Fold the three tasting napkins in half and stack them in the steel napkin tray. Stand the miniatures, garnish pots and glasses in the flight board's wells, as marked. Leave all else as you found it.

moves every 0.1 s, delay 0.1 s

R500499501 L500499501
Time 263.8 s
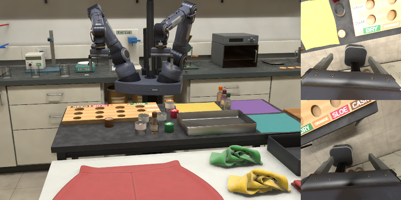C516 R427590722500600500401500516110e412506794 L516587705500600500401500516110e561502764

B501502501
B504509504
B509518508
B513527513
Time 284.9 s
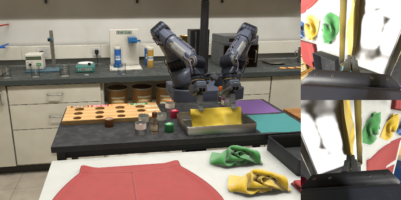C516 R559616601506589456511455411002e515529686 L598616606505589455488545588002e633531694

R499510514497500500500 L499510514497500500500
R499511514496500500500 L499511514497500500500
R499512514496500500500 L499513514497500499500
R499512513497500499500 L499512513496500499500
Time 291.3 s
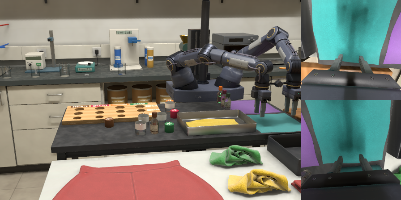C516 R634628619500600500512500401051e579560674 L674629624499600500489500599051e677540697

R500519499 L500519500
R500517500 L500517501
R500512500 L500513501
R500508501 L500508501
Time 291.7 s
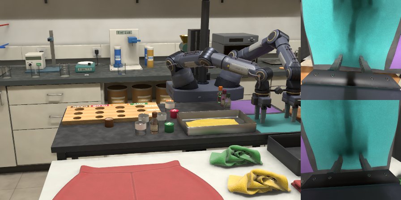C516 R635636618500600500512500401051e580565673 L675636623499600500489500599051e677543695

R499504501
L499501501500500500497
R499501501500500500497 L499501501500500500496
L499501501500500500508
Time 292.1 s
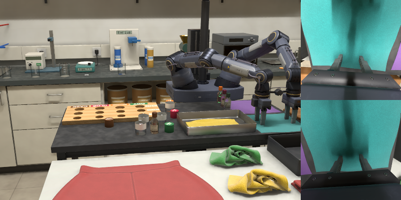C516 R635637618500600500512500401051e580565673 L675637623499600500489500599047e677544694

hold
R499501502500500500508
hold
hold
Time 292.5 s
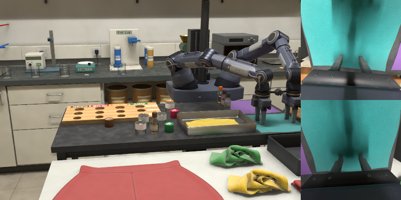C516 R635637618500600500512500401049e580565674 L675637623499600500489500599049e677544694

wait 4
R499501501500500500492 L499501501500500500492
L499502501
hold
hold
hold
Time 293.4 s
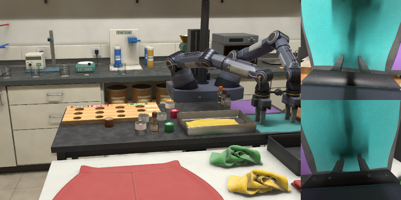C516 R635637618500600500512500401041e580566674 L675637623500600500489500599041e677544694

hold
R498502501500500500495 L500502501500500500494
hold
hold
hold
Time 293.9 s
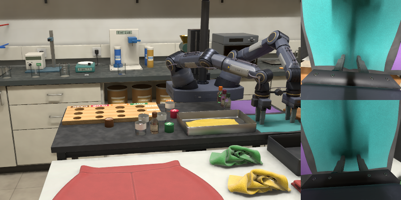C516 R635637618500600500512500401036e580565673 L675637623499600500489500599036e677544694

R499502501500500500493 L499502501500500500494
hold
hold
hold
R499502501500500500493 L499502501500500500493
